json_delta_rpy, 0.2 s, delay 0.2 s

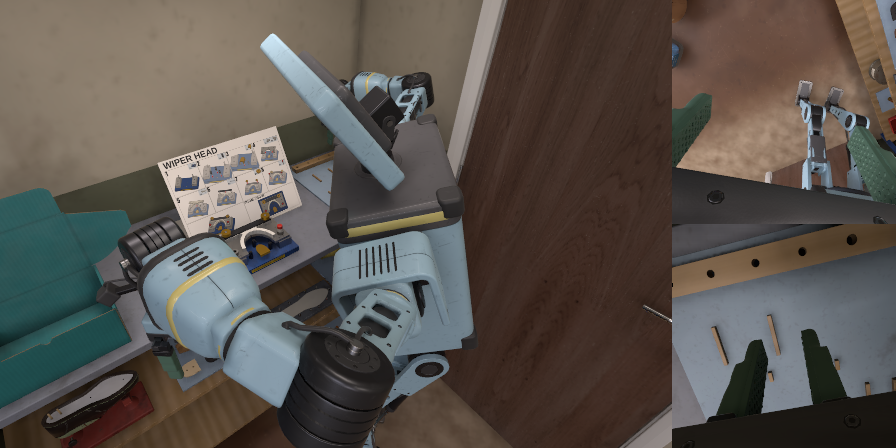R 183 -727 1001, 8 -9 -99, -75 -66 0, 29. L 384 340 1185, 0 0 -100, 0 -100 0, 110. Base. Camera 136 720 1770, 1 -77 -64, -100 -4 3

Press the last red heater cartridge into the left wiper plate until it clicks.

{"right": {"position": {"x": -19.8, "y": -41.9, "z": -5.9}, "rotation": {"roll": -0.6, "pitch": -0.4, "yaw": 0.1}}}
